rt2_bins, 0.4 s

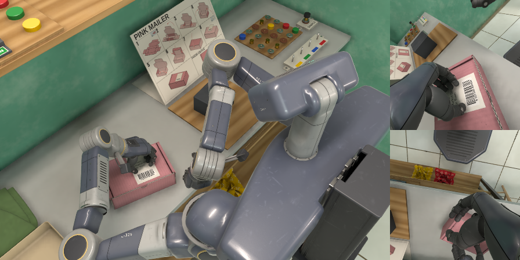R 310 17 175, 80 -43 -42, -37 20 -91, 23, tips 15 28 124, 24 66 125, 7 66 125, -10 40 66, -21 39 59. L 467 99 82, 0 0 -100, 19 98 0, 38, tips 15 -20 124, 21 -73 125, 4 -73 125, -12 -75 122, -27 -76 109. Base. Camera -130 490 1117, 43 -46 -78, -74 -68 -1

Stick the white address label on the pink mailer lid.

0 128 128 128 128 128 128 192 128 128 128 128 128 128 128 128 128 128 128 128 128 128 128 107 137 136 128 128 128 150 128 128 128 128 128 128 128 128 128 128 128 128 128 128 128 128 128 128
